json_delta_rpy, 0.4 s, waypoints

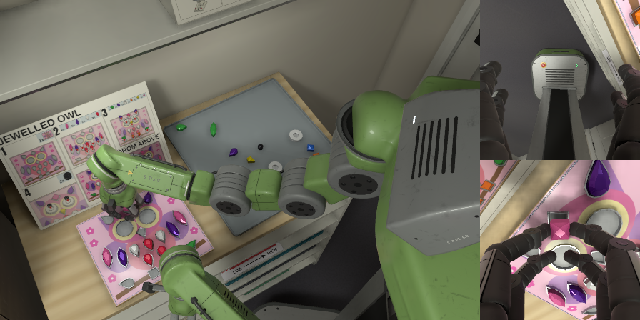R 619 -260 43, 0 0 -100, -100 9 0, 17, tips 18 -16 147, 18 17 147, -18 12 145, -18 -12 145. L 388 6 135, 0 0 -100, 0 -100 0, 126, tips 18 74 147, 18 -74 147, -18 -74 147, -18 74 147. Base. Camera 291 284 1224, 2 -54 -84, -99 -11 5

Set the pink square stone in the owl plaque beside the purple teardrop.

{"right": {"position": {"x": 0.7, "y": -1.9, "z": -0.4}, "rotation": {"roll": -0.2, "pitch": -0.1, "yaw": 0.1}, "grip": 0.03, "thumb": {"thumb_x": 0.0, "thumb_y": 4.3, "thumb_z": -1.6}, "index": {"index_x": 0.0, "index_y": -5.4, "index_z": -1.6}, "middle": {"middle_x": 0.0, "middle_y": -0.1, "middle_z": 0.0}, "ring": {"ring_x": 0.0, "ring_y": 0.1, "ring_z": 0.0}}, "left": {"position": {"x": 0.3, "y": -0.6, "z": -0.2}}, "base": {"forward": -0.1, "left": -0.3, "turn_left": 0.0}}
